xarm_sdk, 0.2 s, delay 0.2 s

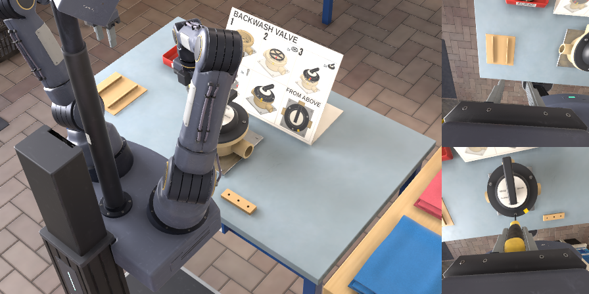R 334 27 259, 0 0 -100, -6 -100 0, 29. L 325 377 307, 0 0 -100, 0 -100 0, 46. Base. Camera -645 -980 1540, 50 47 -73, 65 -76 -5
right.set_servo_cartesian([334.0, 27.4, 259.3, 180.0, -0.2, -3.3])
right.set_gripper_position(223)
left.set_servo_cartesian([325.4, 376.6, 307.0, -179.9, -0.2, 0.0])
left.set_gripper_position(354)
base.move(0.0, 0.0, 0.0)

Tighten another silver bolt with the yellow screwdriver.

right.set_servo_cartesian([335.4, 25.3, 259.2, 180.0, -0.1, 53.3])
right.set_gripper_position(0)
left.set_servo_cartesian([325.5, 376.6, 306.8, -179.9, -0.2, 0.0])
base.move(-0.1, 0.1, 0.0)
